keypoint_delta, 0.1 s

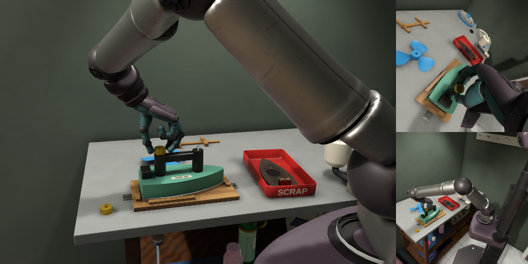R -87 298 761, -1 100 -1, 92 1 40, 30, tips 15 24 124, 24 69 125, 6 70 125, -10 40 66, -21 39 59. Base. Camera 426, 0 32 95, 100 -1 0

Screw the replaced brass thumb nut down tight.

R499500498521500474482499530t500500500i500500500m500500500r500501499l500500500 B500500500
